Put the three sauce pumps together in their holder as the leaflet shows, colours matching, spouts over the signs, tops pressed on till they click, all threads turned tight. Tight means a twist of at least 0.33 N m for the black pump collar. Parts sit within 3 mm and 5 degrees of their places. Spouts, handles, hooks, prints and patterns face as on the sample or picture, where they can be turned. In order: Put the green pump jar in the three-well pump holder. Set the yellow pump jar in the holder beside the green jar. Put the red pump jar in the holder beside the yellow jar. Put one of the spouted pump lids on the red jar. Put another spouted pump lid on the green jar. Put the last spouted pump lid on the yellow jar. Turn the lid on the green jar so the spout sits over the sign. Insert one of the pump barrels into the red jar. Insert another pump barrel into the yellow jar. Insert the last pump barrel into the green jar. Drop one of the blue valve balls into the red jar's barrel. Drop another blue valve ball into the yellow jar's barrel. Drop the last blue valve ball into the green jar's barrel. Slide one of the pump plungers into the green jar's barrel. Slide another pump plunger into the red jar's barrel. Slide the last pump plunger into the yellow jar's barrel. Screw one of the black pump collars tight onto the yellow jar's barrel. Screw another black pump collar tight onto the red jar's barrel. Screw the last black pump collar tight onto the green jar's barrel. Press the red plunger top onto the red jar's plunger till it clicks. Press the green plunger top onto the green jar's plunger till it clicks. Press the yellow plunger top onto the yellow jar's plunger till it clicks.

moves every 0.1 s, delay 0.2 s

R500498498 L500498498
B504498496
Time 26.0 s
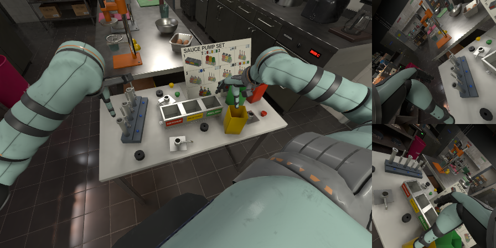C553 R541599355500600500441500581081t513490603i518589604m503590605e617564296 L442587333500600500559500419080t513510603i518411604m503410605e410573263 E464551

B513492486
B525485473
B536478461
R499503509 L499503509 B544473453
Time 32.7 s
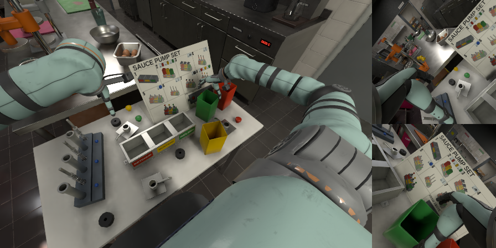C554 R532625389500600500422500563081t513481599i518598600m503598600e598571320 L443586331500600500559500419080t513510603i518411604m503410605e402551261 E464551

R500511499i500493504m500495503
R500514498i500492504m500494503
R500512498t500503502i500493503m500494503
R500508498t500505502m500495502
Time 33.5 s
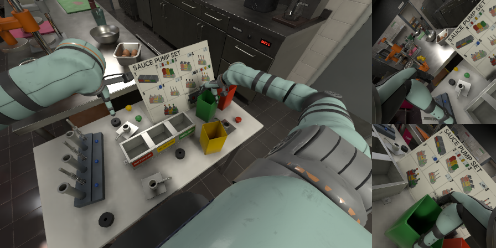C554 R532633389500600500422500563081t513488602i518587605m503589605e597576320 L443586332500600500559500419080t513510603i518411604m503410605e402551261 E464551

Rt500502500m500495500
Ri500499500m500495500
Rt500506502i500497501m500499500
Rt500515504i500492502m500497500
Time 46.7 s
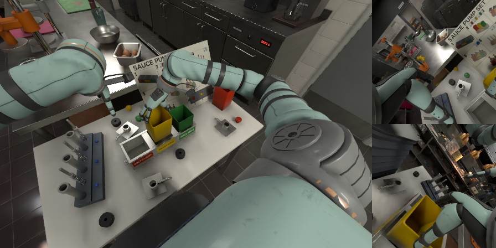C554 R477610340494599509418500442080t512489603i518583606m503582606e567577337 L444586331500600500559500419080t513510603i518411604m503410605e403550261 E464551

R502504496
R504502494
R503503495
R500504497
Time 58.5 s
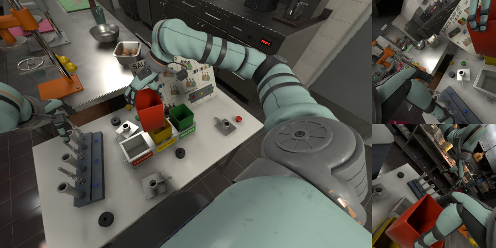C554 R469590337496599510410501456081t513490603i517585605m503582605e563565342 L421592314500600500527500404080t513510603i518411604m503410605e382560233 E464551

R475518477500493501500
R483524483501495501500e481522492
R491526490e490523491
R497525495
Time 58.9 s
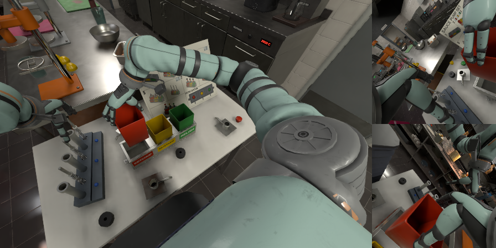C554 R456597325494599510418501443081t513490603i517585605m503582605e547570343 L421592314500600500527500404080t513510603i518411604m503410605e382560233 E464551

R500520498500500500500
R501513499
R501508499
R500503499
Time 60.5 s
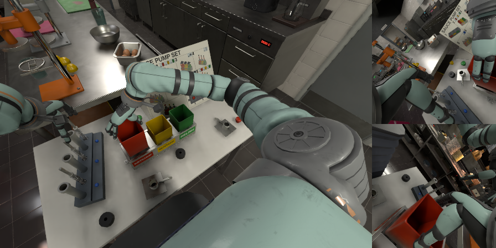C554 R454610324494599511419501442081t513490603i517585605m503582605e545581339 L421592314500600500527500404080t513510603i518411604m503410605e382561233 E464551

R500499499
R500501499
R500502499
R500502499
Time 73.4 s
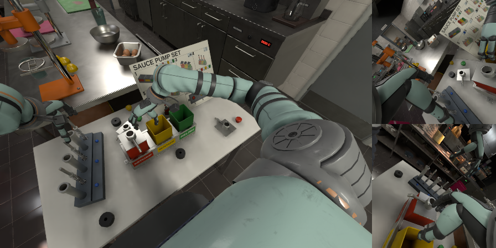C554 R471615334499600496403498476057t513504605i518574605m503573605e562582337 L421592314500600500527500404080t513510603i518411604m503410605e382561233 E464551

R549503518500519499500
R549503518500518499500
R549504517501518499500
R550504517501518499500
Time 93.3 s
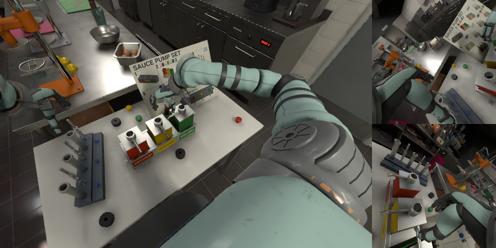C554 R485611351501600500404500529056t512505605i518574606m503573606e579572334 L421583314500600500527500404080t513510603i518411604m503410605e381554234 E464551

R522502516503529498500
R517507512502521498500
R510509506501512499500
R505509502500506499500
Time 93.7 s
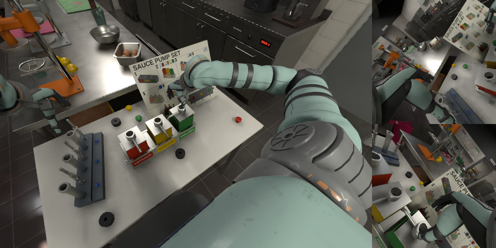C554 R496610360503600504432499573057t512504605i518574606m503574606e585568332 L421583314500600500527500404080t513510603i518411604m503410605e381554235 E464551

R503506500
R501503499
R500501499501500500500
hold
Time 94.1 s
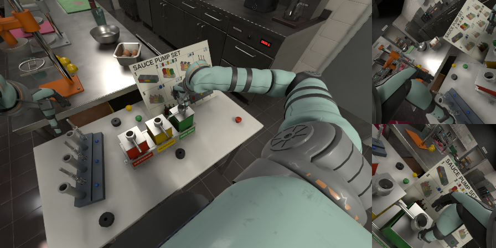C554 R499614362505600504441500581057t512504605i518574606m503574606e585569331 L421583314500600500527500404080t513510603i518411604m503410605e381554234 E464551

R500498498500500500500
hold
hold
R500501499t500503500i500498500m500497500
R499505499t500505500i500496500m500495500
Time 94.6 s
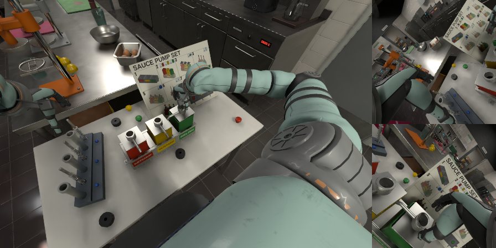C554 R500614362505600504441500581057t512504605i518574606m503574606e586570331 L421583314500600500527500404080t513510603i518411604m503410605e381554234 E464551

R500509499t500505500m500495500
R500512499t500505500i500496500m500495500
R500510499t500504500i500495500m500494500
R500507498t500504500m500494500
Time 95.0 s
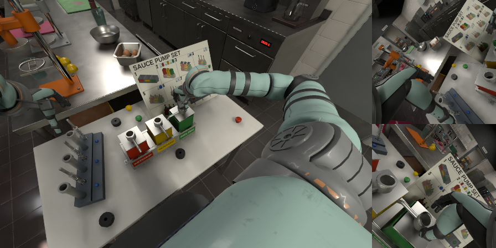C554 R499618362505600504441500581049t513508605i518570606m503569606e585571331 L421583314500600500527500404080t513510603i518411604m503410605e381554234 E464551

R500504499t500504500i500495500m500494500
R500501499t500504500i500495500m500494500
Rt500504500i500494500m500494500
Rt500499500i500494500m500494500
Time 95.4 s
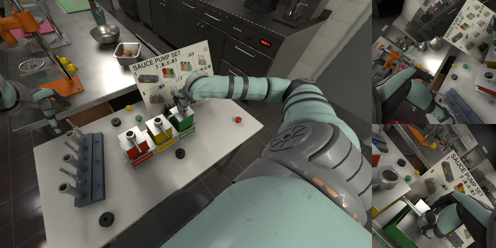C554 R499621362505600504441500581038t513513605i518565606m503562606e585574330 L421582314500600500527500404080t513510603i518411604m503410605e381554234 E464551

Ri500494500m500494500
Ri500494500m500499500
Ri500494500
Rm500501499
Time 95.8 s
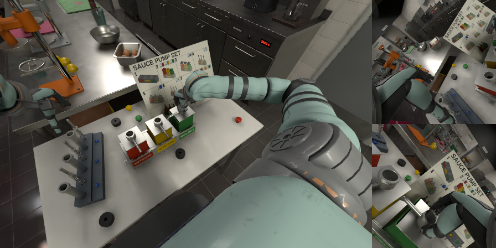C554 R499622362505600504441500581032t513512605i518558606m503556606e585574330 L421583314500600500527500404080t513510603i518411604m503410605e381554234 E464551

Rt500509499i499495498m500495498
Rt501516498i499492497m500493498
R501495499t502520496i499490496m501493498
R501492499
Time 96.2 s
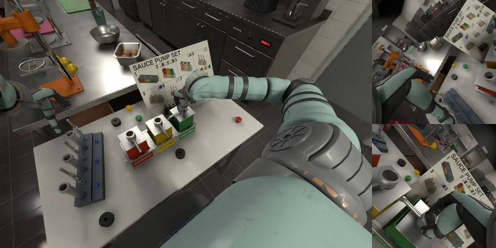C554 R499622362505600504441500581030t512512605i518555606m503555605e585574330 L421583314500600500527500404080t513510603i518411604m503410605e381554234 E464551

R500491499500498500500t501520496i500488496m501493498
R500492499500494500500t501520496i500486496
R500492498500486501500
R500494497499477501500i499487496m500492497e510492496
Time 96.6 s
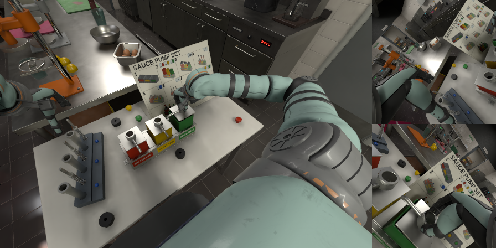C554 R500619362505600504439500579028t513514604i518555605m504554605e586573330 L421583314500600500527500404080t513510603i518411604m503410605e381554234 E464551

R501496498498472501500
R500497498498471501500
R500497498499471501500
R500497498499471501500
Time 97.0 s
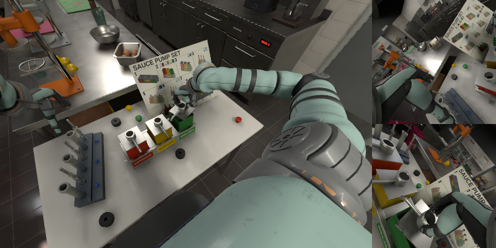C554 R500618362502600503415500553028t513514605i518555606m504554605e589569329 L421582314500600500527500404080t513510603i518411604m503410605e381554234 E464551

R499497498498470501500
R499498498498470500500
R499498497499470500500
R499498497499470500500
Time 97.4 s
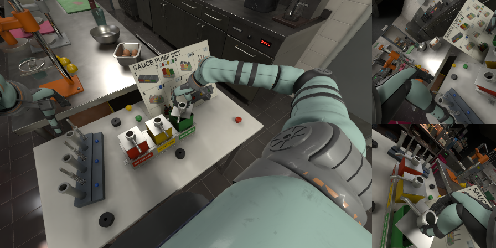C554 R499618361500600501401500511028t513514605i518555605m504554605e589566330 L421583314500600500527500404080t513510603i518411604m503410605e381554234 E464551

R499498497498470499500
R499498497498471499500
R499497497499475499500
R499497497499480499500
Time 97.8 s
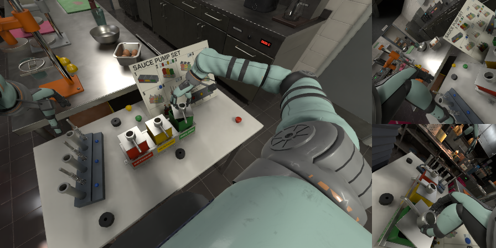C554 R499618361501600498406500466028t513514605i518555605m504554605e583570333 L421582314500600500527500404080t513510603i518411604m503410605e381554234 E464551

R499497498500488499500
R500497498500494500500
R500498498500497500500
hold
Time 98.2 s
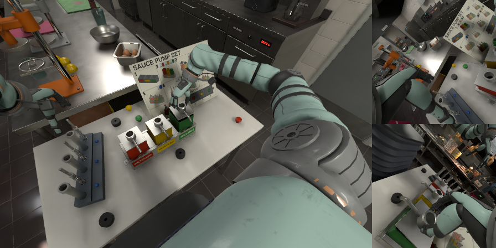C554 R499618360502600498418500443028t513514605i518555605m504554605e576571336 L421583314500600500527500404080t513510603i518411604m503410605e382554234 E464551

hold
R499498498500498500500
R498499498500496500500
R499499498500496500500
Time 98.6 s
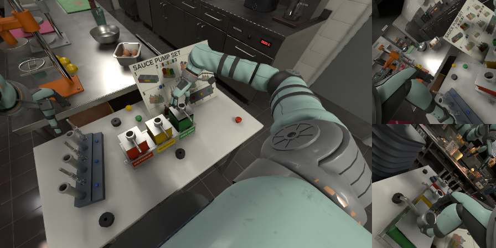C554 R499618360502600497419500441028t513514605i518555605m504554605e575572336 L421582314500600500527500404080t513510603i518411604m503410605e381554234 E464551

R499499498500497500500
R500501498
R500503498
R500504498
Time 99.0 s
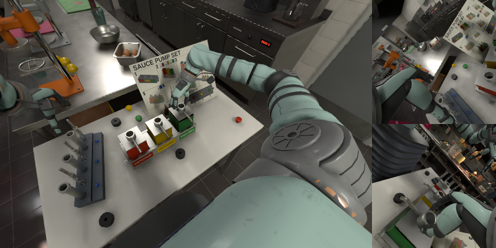C554 R498619360502600497422500437028t513514605i518555605m504554605e573572337 L421583314500600500527500404080t513510603i518411604m503410605e381554234 E464551

R500504498
R500503498
R499501499
hold
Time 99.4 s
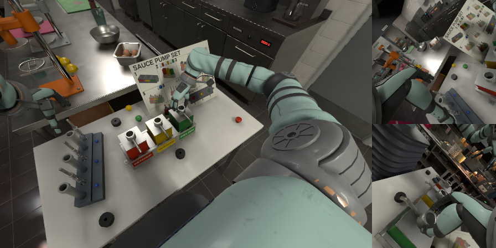C554 R498622360502600497422500437028t513514605i518555605m504554605e573574336 L421582314500600500527500404080t513510603i518411604m503410605e381554234 E464551

hold
hold
Rt500511498i499494498m500496498 L497502501500501500500t500495501i500505501m500506500
Rt499500500i500499500m500499500 L493506502500502500500t500489501i500511501m500511500
R500498498t500499500i500501500m500501500 L488512505500507500500t500489501i500512501m500512500
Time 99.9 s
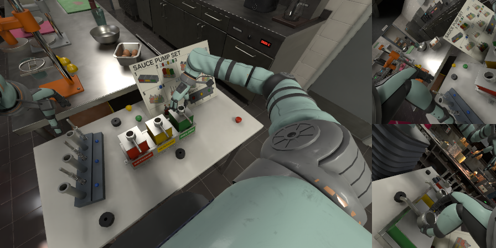C554 R498622360502600497422500437028t513514605i518555605m504554605e573574336 L421583314500600500527500404080t513510603i518411604m503410605e381554234 E464551

R500496498t500499500i500502500m500502500 L482518508500513500500t500488500i500511500m500512500e500526493
R500493499t500499500i500502500m500503500 L476525511501521500500t500490501i500505501m500503500e501532490
R500488499t500498500i500503500m500503500 L472531514501529500500t500499500i500500499m500501500
R500480498501500501500t500493500i500511500m500512500 L469534515500533500500t500497500i500501500m500501500
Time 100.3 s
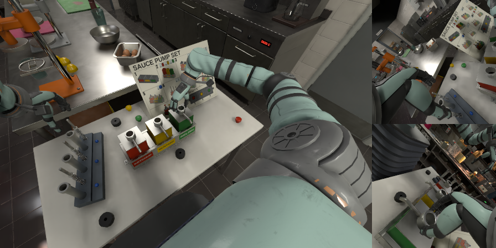C554 R498622360502600497422500437032t513511605i518556606m503555605e573574336 L416588317500600499516499401062t513498605i518424606m504423605e381561232 E464551

R500476498502500501500t500494500i500512500m500513500 L469536514500534500500t501481498i500512499m500508499
R501478499502500501500t500497500 L474534513501532500500t500501500i500502500m500502500
R500483499t500502500 L478531511502528501500t500493499i500506500m500504500
R500488499 L482527508501521501500t499509500i500495500m500498501
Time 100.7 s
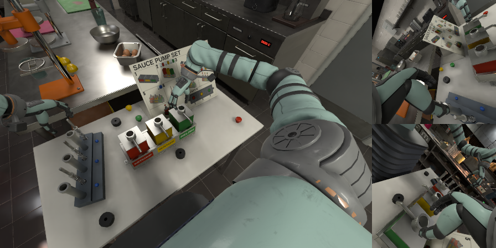C554 R498615360501600499422500437046t513507605i518566606m503565605e575570337 L403604324501600498469499405050t513490605i518428606m504427605e384572232 E464551

R501493499 L487522506501515501500m500499500
L493516503501508501500
R500498498 L497511500500503501500
L498507499
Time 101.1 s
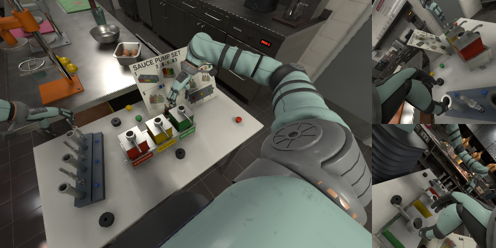C554 R499610360500600500422500437049t513508605i518570606m503570605e575567337 L395617329501600500439500421050t513491605i518429606m504428605e391576240 E464551

L499503499
hold
hold
hold
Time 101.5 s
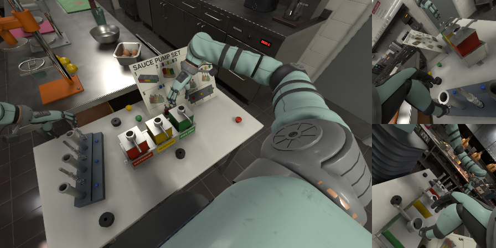C554 R498610360500600500422500437049t513508605i518570606m503570605e575567337 L393621329500600499437500422053t512493605i518428605m504428605e392578242 E464551

hold
hold
L499498497
hold
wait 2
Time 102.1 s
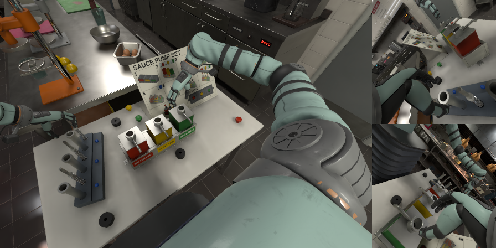C554 R498610360500600500422500437049t513508605i518570606m503570605e575567337 L393621329500600499437500422053t512494605i518428605m504428605e392578242 E464551

L500503499t500495500i500505500m500505500
L500508499
L500511499m500505500
L501512499t500496500i500505500m500505500
L501508499t500496500i500505500m500505500
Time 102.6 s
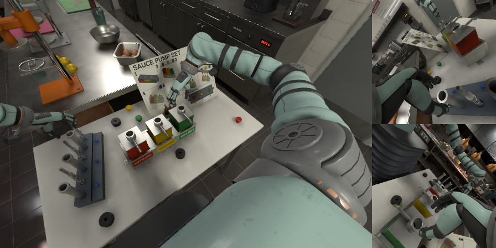C554 R498610360500600500422500437049t513508605i518570606m503570605e575567337 L393623329500600499437500422047t512491605i518431605m504431605e393578242 E464551

L500503498t500496500i500505500m500505500
Lt500496500i500505500m500505500
Lt500496500i500505500m500505500
Lt500496500i500505500m500505500
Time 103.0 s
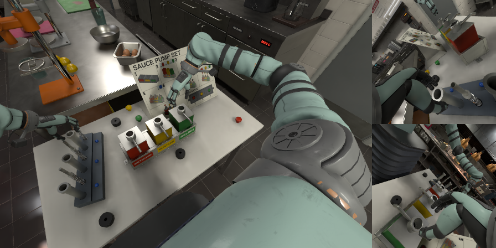C554 R498610360500600500422500437049t513508605i518570606m503570605e575567337 L393627329500600499437500422037t512486605i518436605m504437605e394580242 E464551

Lt500495500i500506500m500505500
Lt500495500i500506500m500505500
Lt500499500i500501500m500501500
Lt501493498i500503498m500501499
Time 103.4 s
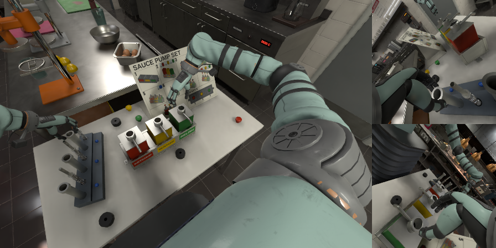C554 R498610360500600500422500437049t513508605i518570606m503570605e575567337 L393627329500600499437500422028t513482605i518442606m504442605e394580242 E464551

Lt501488497i500506498m500502499
L500499499t501485496i500509497m500504498
L500498499
L500494498i499510498m500506498
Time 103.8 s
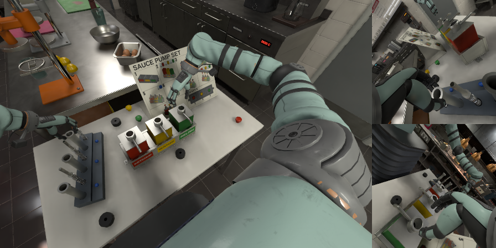C554 R498610360500600500422500437049t513508605i518570606m503570605e575567337 L393627329500600499437500422025t513481604i518443605m504443605e394580242 E464551

L500488498
L501478498
L501470498
L501469498
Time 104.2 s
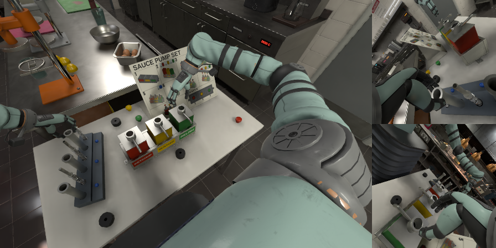C554 R498610360500600500422500437049t513508605i518570606m503570605e575567337 L393624329500600499437500422024t513481604i518444605m503443605e393579242 E464551

L503470499500501500500
L511471499500503500500
L520471498500504500500
L529470497500507500500
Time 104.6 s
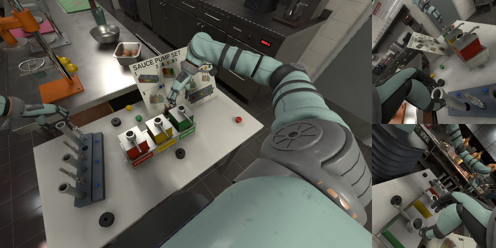C554 R498610360500600500422500437049t513508605i518570606m503570605e575567337 L395611329500600499436500423024t513481604i518444606m503443605e391574242 E464551

L537469496500511499500
L542469496500513499500
L545471497500514500500
L545472497500514500500
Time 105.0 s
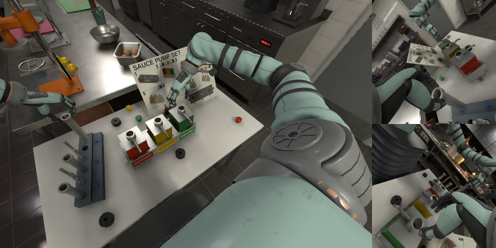C554 R498610360500600500422500437049t513508605i518570606m503570605e575567337 L408598328500600500427500432024t513481604i518444606m503443605e390570243 E464551

L545473497500513499500
L546475497500513499500
L545477496500513499500
L541480496500511499500
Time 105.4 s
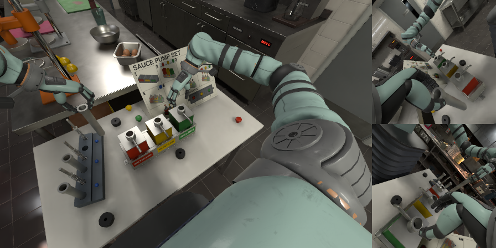C554 R498610360500600500422500437049t513508605i518570606m503570605e575567337 L428587328500600500414500448024t513481604i518444606m503443605e393564249 E464551

L537484497500509500500
L530490497500506500500
L523496497500503499500
L515502497500502499500
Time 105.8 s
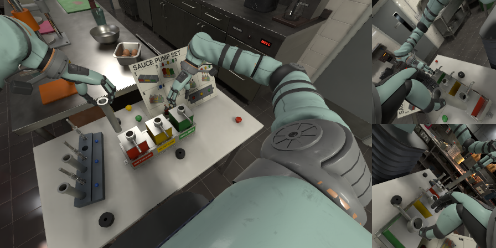C554 R498610360500600500422500437049t513508605i518570606m503570605e575567337 L446580327499600500407499462024t513481604i518444606m503443605e398559256 E464551

L508505498
L503505498
L500503498
hold
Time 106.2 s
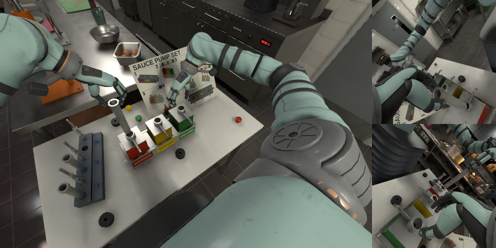C554 R498610360500600500422500437049t513508605i518570606m503570605e575567337 L452581327500600499406500465024t513481604i518444606m503443605e401560258 E464551

hold
hold
L502499498
L503500497
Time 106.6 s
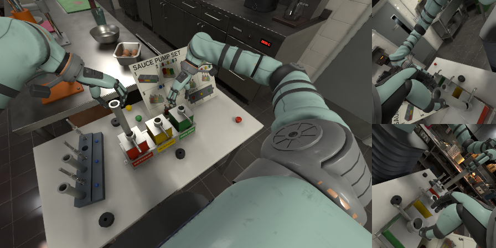C554 R498610360500600500422500437049t513508605i518570606m503570605e575567337 L452582327500600499406500465024t513481604i518444606m503443605e401561258 E464551

L502500497
L501500497
L501502497
L500504498
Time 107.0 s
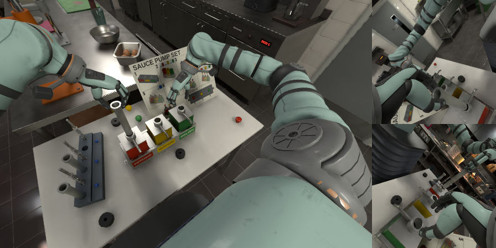C554 R498610360500600500422500437049t513508605i518570606m503570605e575567337 L453583326500600499406500465024t513481604i518444606m503443605e401562258 E464551

L499505499
L499506499
L499505498
L499502498
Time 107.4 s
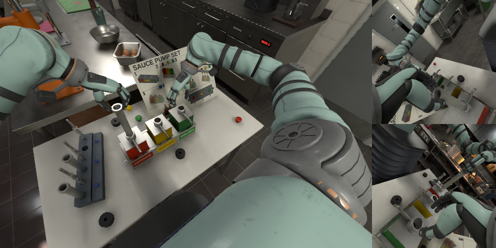C554 R498610360500600500422500437049t513508605i518570606m503570605e575567337 L453586326500600499406500465024t513481604i518444606m503443605e401563258 E464551

hold
hold
L500503498
L500510498
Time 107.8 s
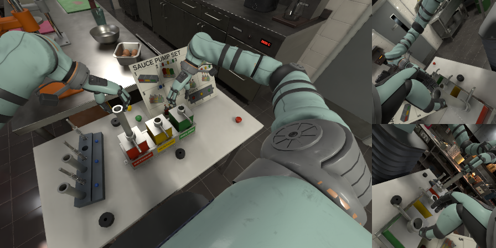C554 R498610360500600500422500437049t513508605i518570606m503570605e575567337 L453587326500600499406500465024t513481604i518444606m503443605e401564257 E464551

L500520498
L500529498
L500538498
L500542499
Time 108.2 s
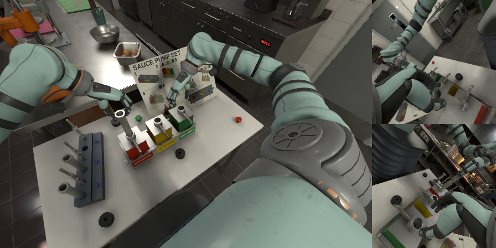C554 R498610360500600500422500437049t513508605i518570606m503570605e575567337 L453595326500600499406500465024t513481604i518444606m503443605e401568257 E464551

L499538499
L500530498
L500522498
L500514498
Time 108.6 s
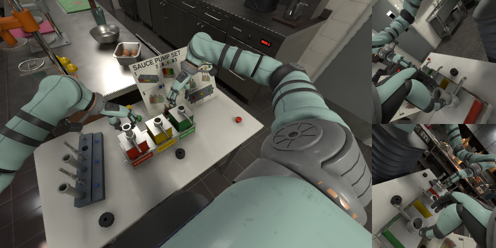C554 R498610360500600500422500437049t513508605i518570606m503570605e575567337 L453612326500600499406500465024t513481604i518444606m503443605e404579254 E464551

L500507498
L500503498
hold
L500499498
